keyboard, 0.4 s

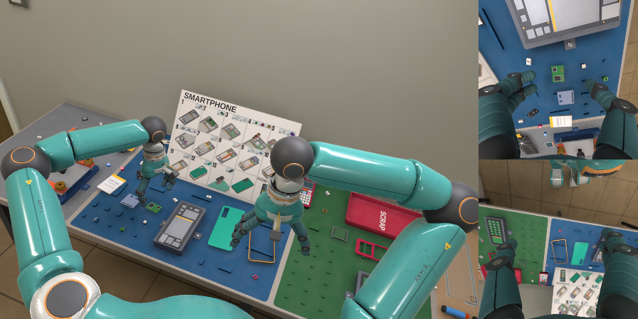R 121 602 445, 0 100 0, -99 0 14, 126, tips 0 -75 146, 12 74 147, -12 74 147. L -177 795 750, -2 100 -1, -59 -2 -81, 76, tips 0 52 145, 12 -41 143, -12 -41 143. Base. Camera 881, 6 65 76, 100 -9 0

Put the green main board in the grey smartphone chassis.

L> a8 f34 w5 q5 x31 thumb 0 -11 -10 index 0 16 -8 middle 0 16 -8
